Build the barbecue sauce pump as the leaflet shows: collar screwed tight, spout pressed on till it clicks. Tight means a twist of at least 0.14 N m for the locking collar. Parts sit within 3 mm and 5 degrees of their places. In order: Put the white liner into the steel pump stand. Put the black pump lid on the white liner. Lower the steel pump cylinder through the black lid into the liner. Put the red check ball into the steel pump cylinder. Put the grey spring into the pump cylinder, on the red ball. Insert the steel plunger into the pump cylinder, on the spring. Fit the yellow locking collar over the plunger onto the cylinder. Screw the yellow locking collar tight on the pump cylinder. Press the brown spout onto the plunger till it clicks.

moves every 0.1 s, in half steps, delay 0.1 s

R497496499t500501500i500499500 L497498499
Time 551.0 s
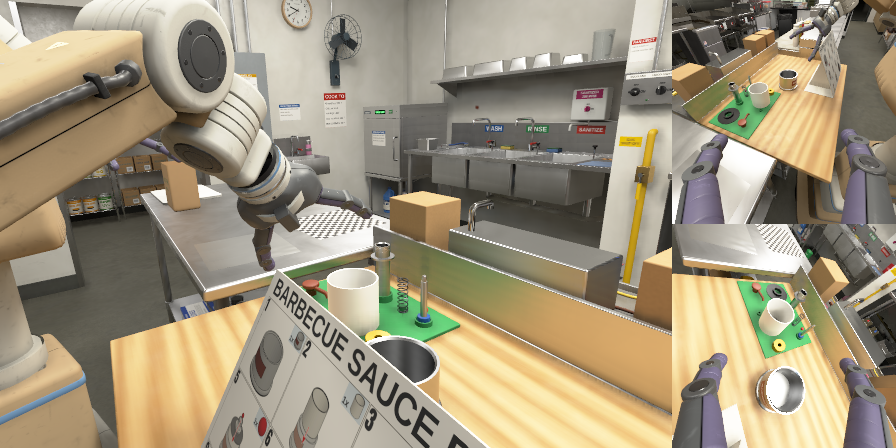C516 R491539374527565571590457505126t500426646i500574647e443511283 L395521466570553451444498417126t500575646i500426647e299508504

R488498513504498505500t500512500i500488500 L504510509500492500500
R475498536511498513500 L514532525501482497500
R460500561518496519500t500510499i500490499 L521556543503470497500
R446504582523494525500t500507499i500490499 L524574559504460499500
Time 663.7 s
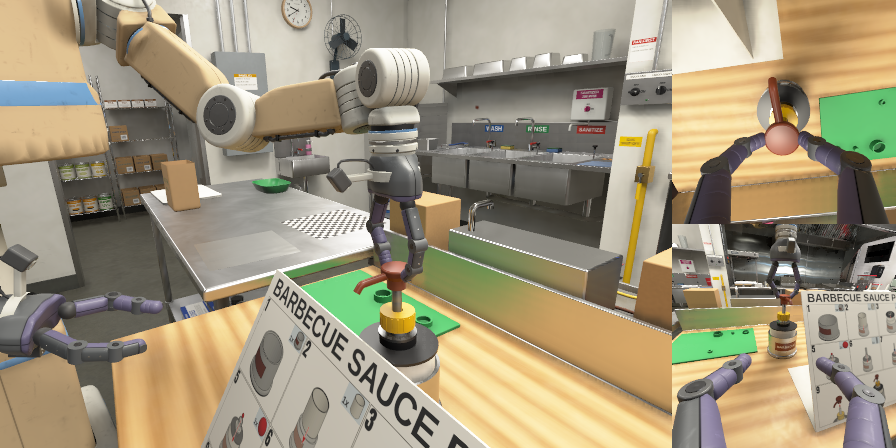C516 R439558354596520521522500402075t500454646i500545646e317528345 L517550373501600500458501591032t500522645i500474646e461501405

hold
hold
Le512488502
Le520478503
Le526472505
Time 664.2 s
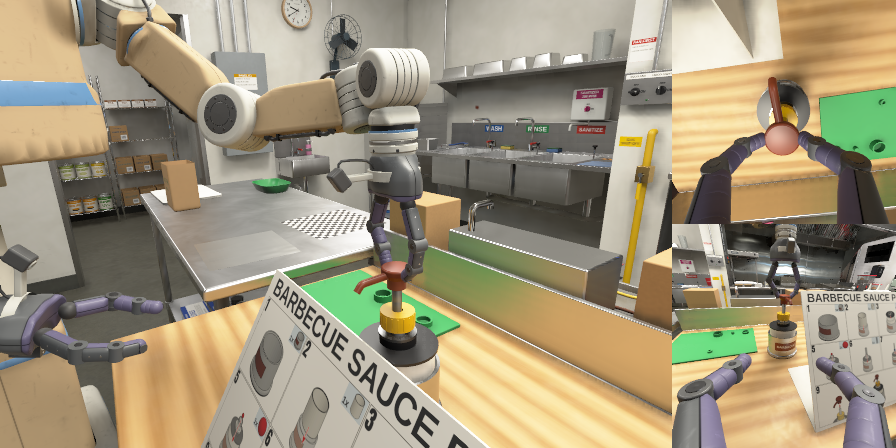C516 R439558354596520521522500402075t500454646i500545646e318528345 L517550373501600500458501591032t500522645i500474646e462500405

Le529468508
Le531466513
L494504500e531462513
Le532458515
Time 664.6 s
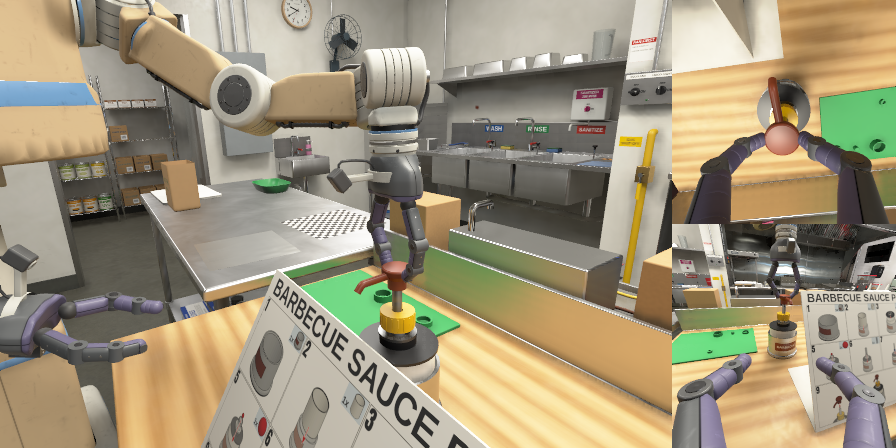C516 R439558354596520521522500402075t500454646i500545646e318528345 L517550373502600500458501591032t500522645i500474646e467493407

Le529458514
Le523462510
Le519464505
Le516464502
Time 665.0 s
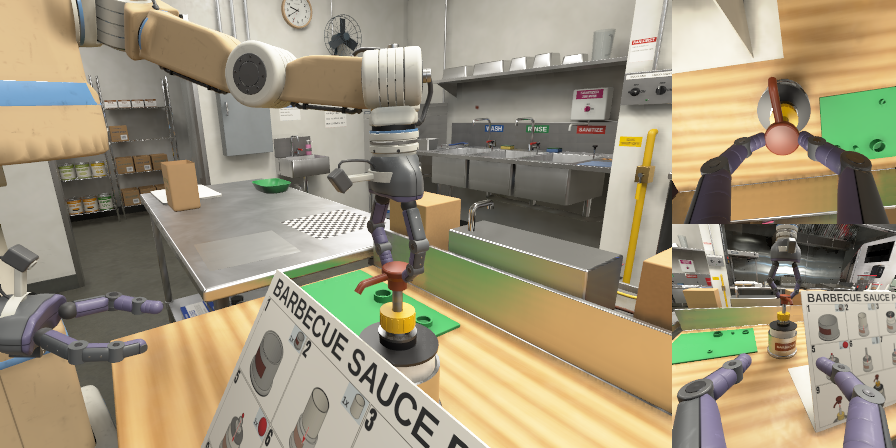C516 R439558354596520521522500402075t500454646i500545646e318528345 L517550372502600500459501591032t500522645i500474646e473484409

Le513466499
Le509468494
Le504470490
Le504472488
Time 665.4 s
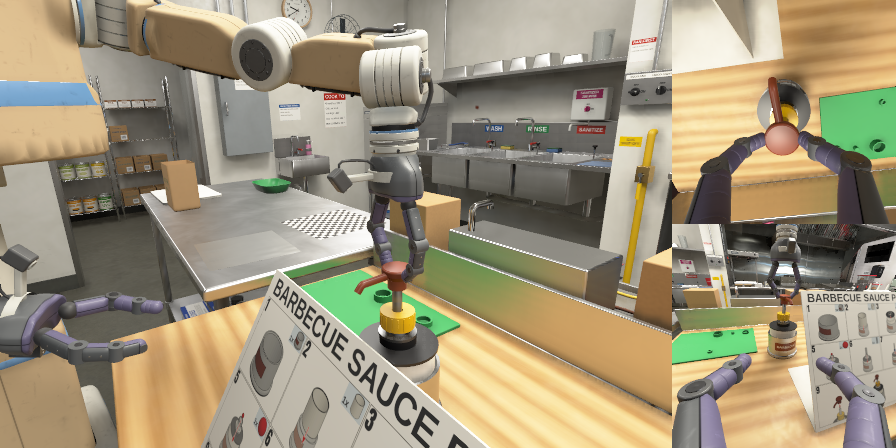C516 R439558354596520521522500402075t500454646i500545646e318528345 L517550372501600500459501591032t500522645i500474646e476477409

Le500474485
Le497478482
Le496478478
Lt500468484i500547474e493482477
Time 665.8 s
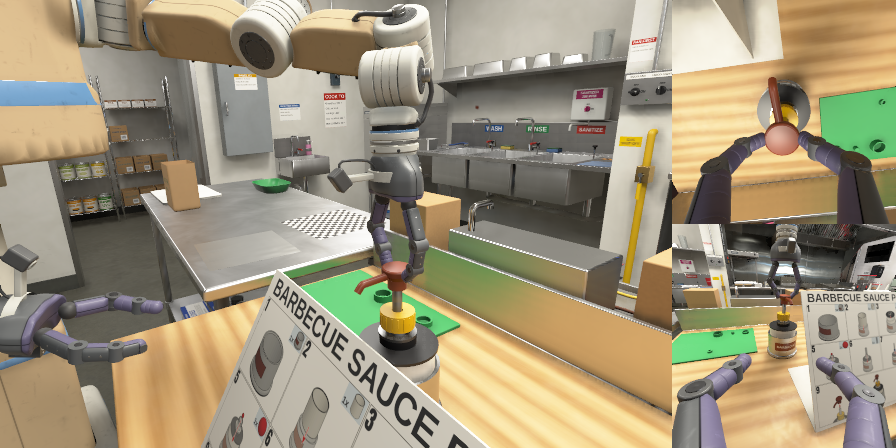C516 R439558354596520521522500402075t500454646i500545646e318528345 L517550372501600500459501591032t500522645i500474646e476471406

L494500502t500487496i500521494
L493494503t500501500i500500501
Lt500503500i500498500
L493496503t500504500i500496500e497494493
